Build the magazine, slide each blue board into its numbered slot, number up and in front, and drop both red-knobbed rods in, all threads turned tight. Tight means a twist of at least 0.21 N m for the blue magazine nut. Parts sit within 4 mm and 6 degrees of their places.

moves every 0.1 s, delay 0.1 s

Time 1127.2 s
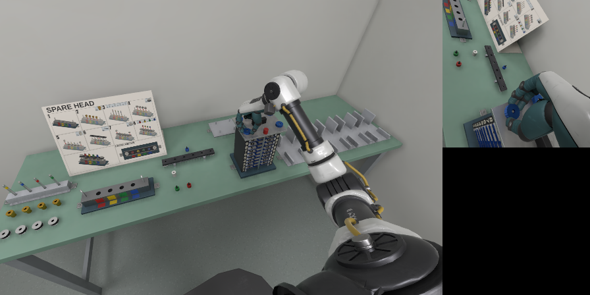C546 R526618386500600500415500553018t513529624i525562625m505562625r490540560l479539554e574605309 E472545

hold
hold
Rt507536484r500501499l500501499
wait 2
Rt508536484r499501499l500501499
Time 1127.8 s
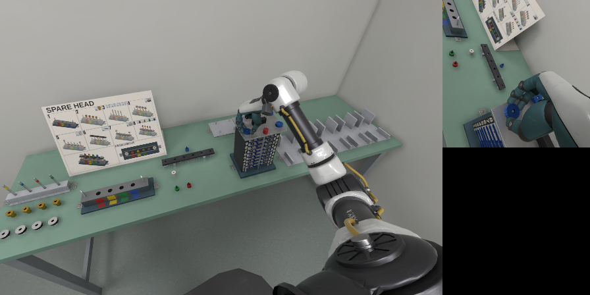C546 R526618386500600500416500554018t514529624i526562625m505561625r490542556l478542551e574605309 E472545

hold
R498499499
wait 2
R499498499500504500500
R499498499500508500500t508536483i495480492m501484492r500501499
R499498499500512500500
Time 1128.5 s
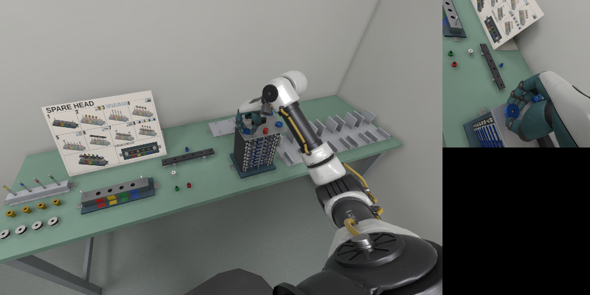C546 R526618386500600500419500558018t514529624i526562625m505561625r490542556l478542551e574605308 E472545

R498498499500515500500
R498498499500515500500
R498498498501512500500
Rt510537484
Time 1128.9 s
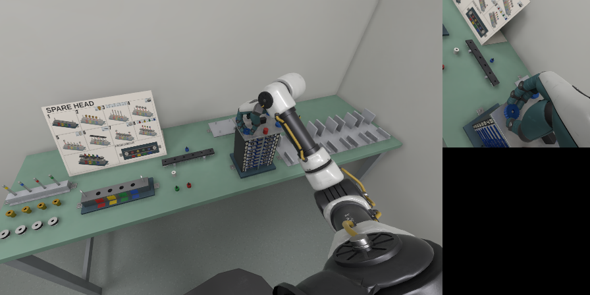C546 R526618386500600500430500572018t512529624i526561625m507562625r490543556l478542551e573608307 E472545

hold
R499498499t512537483
hold
hold
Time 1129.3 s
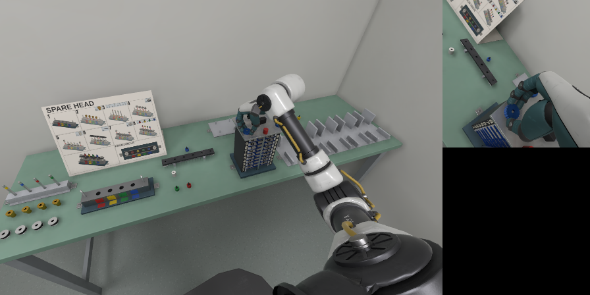C546 R526618386500600500432500573018t514528624i526561625m507562625r490543556l478542551e573608306 E472545

R498498499500504500500
R498498499500509500500
R498499498500513500500
R498499498500515500500t511538482i494480491
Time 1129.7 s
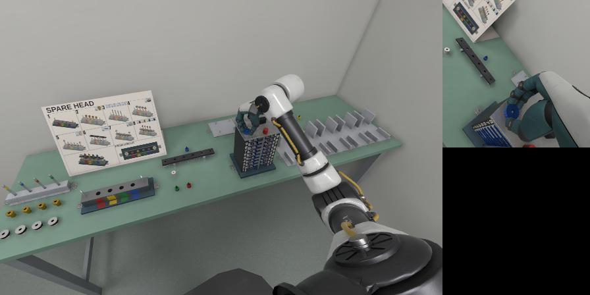C546 R526618386500600500439500579018t514528624i526561625m507562625r490543556l478542551e571610306 E472545

R498499499499514500500
R498498499499512500500
R499498499500507499500
Rt512538483i499479492m498485493
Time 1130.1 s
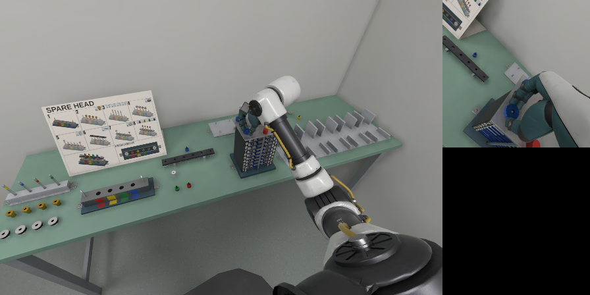C546 R526618387500600500452500588019t514528624i521563625m507561625r490543556l478542551e567612305 E472545

R498498498500501500500
hold
Rt511538482i496478490
R496499497500502500500
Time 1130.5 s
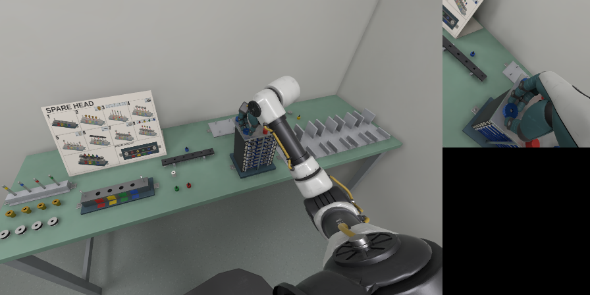C546 R527618387500600500452500588017t516529624i525563626m505559624r490543556l478542551e567612305 E472545

R496499497500506500500i495476490m500489495
R496498497500510500500
R496498498500514500500
R495499498500515500500i491475489
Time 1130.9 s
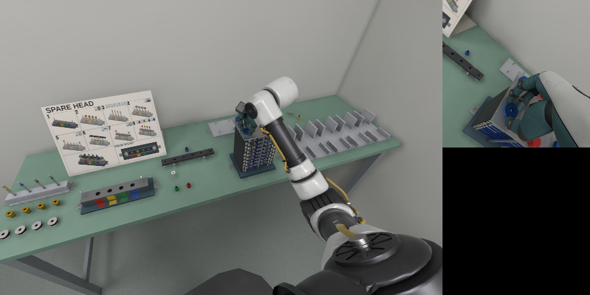C546 R527618386501600500463500593016t514529624i530561625m505559624r490543556l478542551e563614304 E472545

R495498498500514500500
R496498498500509500500
Ri496476490
R497499499500502500500
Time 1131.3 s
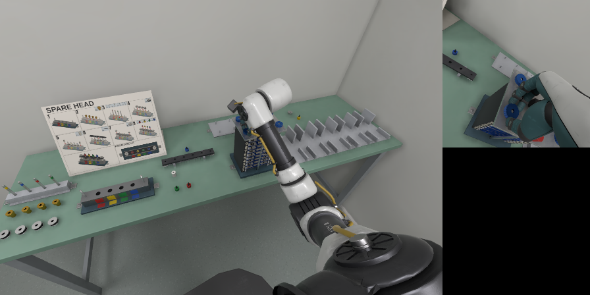C546 R527618386501600500475500597018t516529624i524563626m504560625r490543556l478542551e559616304 E472545

R497499499
Ri491476489
Ri490477489m501487494
R496499499500503501500
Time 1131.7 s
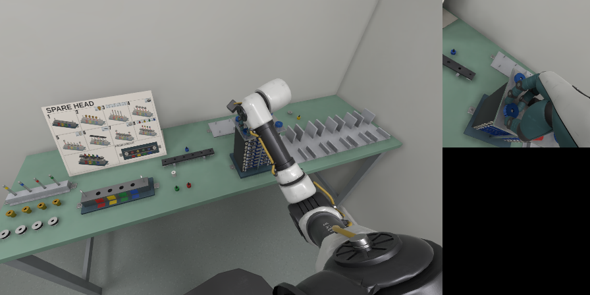C546 R526618386501600500476500597016t517529624i529560625m505560625r490543556l478542551e558617304 E472545

R497499499500507501500
R497499499499509500500i498478491
R496499498499509500500i502479492m500488494
hold
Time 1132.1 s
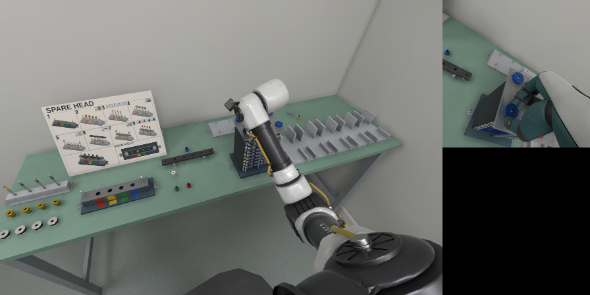C546 R526618386501600500486501599019t517528624i519564625m506560625r490543556l478542551e554618304 E472545

Rt508537483
Ri499477491
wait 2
R496499498500499500500t504520494i500488497m500494498
R496499498500497500500t501500500i501500500m500499500
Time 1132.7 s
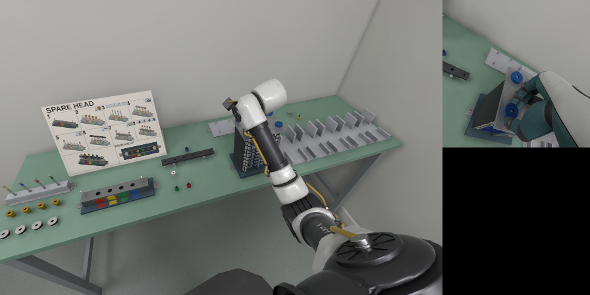C546 R526618386501600500487500599019t516528624i520564626m506561625r490543556l478542551e554618304 E472545

R496499498500495500500t501498500i500502500m500502500
R496499498500493501500t501496500i500504500m500504500
R497499498500486501500t501493499i500508499m500509499r500499502l500499501
R499499498500476500500t500495500i502506500m500508499r501497503l501497503
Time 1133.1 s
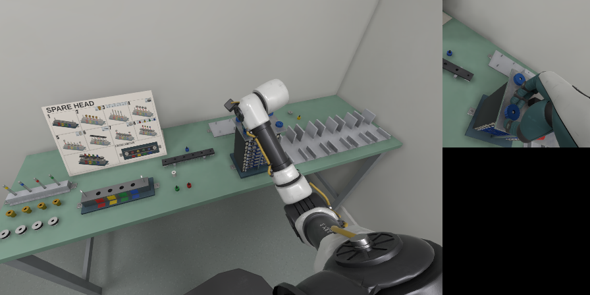C546 R526618386500600500476500597029t517524624i520569626m506566625r490543556l478542551e559617304 E472545

R501498499500464499500t499498500i502502500r500498506l500499504
R501498499500456500500i502499500m500502500r500499504l501499503
R501498499500458501500t499502501r500500503l501499506
R500498499500466501500t499502500r500500502
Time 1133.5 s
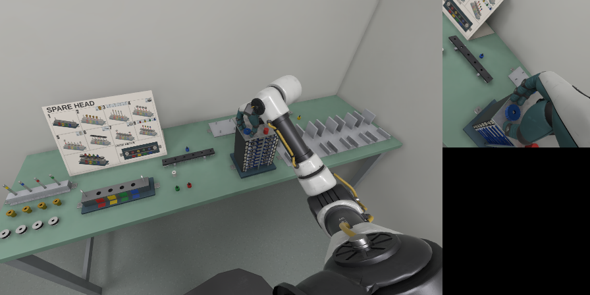C546 R526618386501600500431501572035t516522624i523571625m506572625r490540561l479540556e572608307 E472545

R498497499500480501500i501500500r500500502
R498497499r500500502
R499498498500499500500r500500502
Rr500500502
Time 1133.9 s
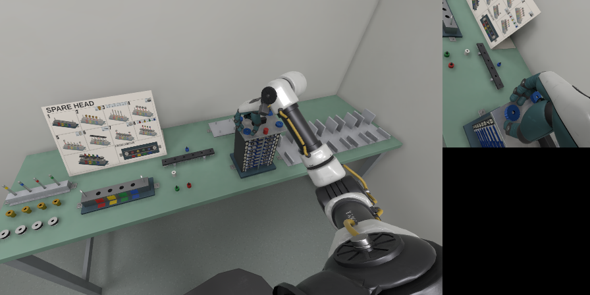C546 R526618386500600500419500559033t515523624i524571625m506572625r490540564l479539559e574606308 E472545

Rr500500502
hold
hold
R500499499
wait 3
Rt500504500i500495500m500496500
R499498499500501500500
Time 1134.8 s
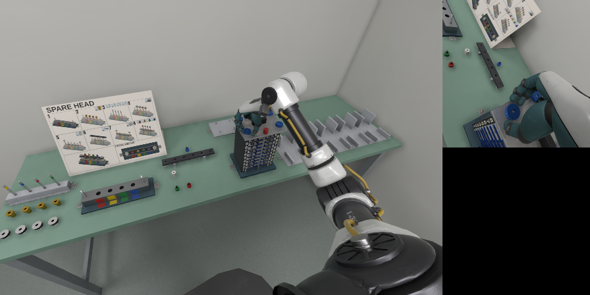C546 R526618386500600500419500559033t515523624i524571625m506571625r490540566l479539559e574606308 E472545

Rt500504500i500495500m500496500
R499498499t500504500i500495500m500496500
R499498499500501500500t500499500i500495500m500496501
Ri500499500m500496501
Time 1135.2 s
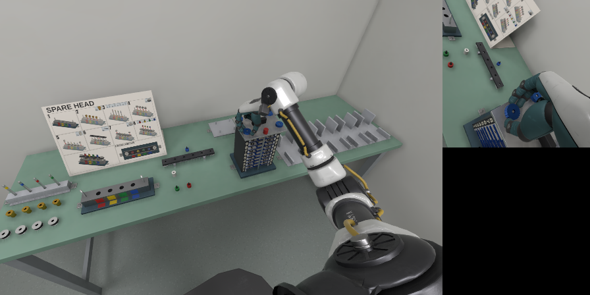C546 R526618386500600500420500560024t515527624i524565626m506566625r490540566l479539559e574606308 E472545

R499498499500501499500m500495500
R499498499500502499500t501508499i499495499m500497499
R499498499500506500500t502522494i498488497m500491496r500500498l500501498
R500498499500510500500t503529490i498485495m499488494r500500497l501500497
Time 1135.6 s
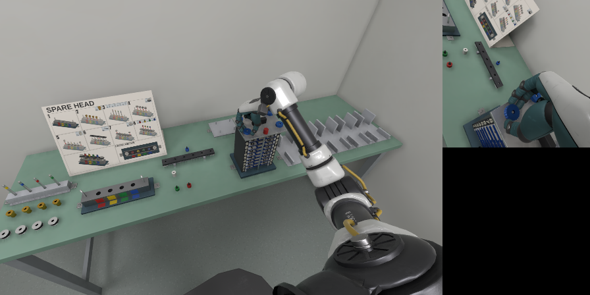C546 R526618386501600499422501562022t515526624i524563626m506563626r490540566l479539559e573606308 E472545

R500498499500516500500
R499498499500520500500t504528491i498485495m499488495r500500497l501500497
R499498499500520500500t506530489i497483494m500486494r500500497
R500498500500515500500t507534486i496482493m500485493l500500498
